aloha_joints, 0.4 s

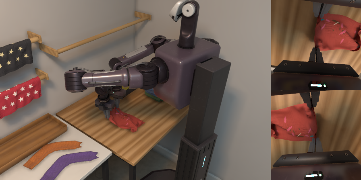R joints 83 -13 -109 63 -70 4 53, 432 130 855, -5 3 -100, 91 41 -4, 3. L joints 88 59 -116 114 -61 -6 76, 384 234 854, -3 -11 -99, -91 -41 7, 2. Torso joints 772. Base. Camera -626 895 1822, 63 -55 -54, -64 -77 3
[1.543, 1.037, -2.023, 1.984, -1.065, -0.112, 1.320, 0.02, 1.443, -0.223, -1.894, 1.098, -1.228, 0.078, 0.927, 0.02, 0.772, 0.000, 0.000, 0.000]

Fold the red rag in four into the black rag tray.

[1.540, 1.032, -2.032, 1.979, -1.054, -0.115, 1.318, 0.00, 1.441, -0.228, -1.905, 1.093, -1.218, 0.081, 0.928, 0.00, 0.811, 0.000, 0.000, 0.000]
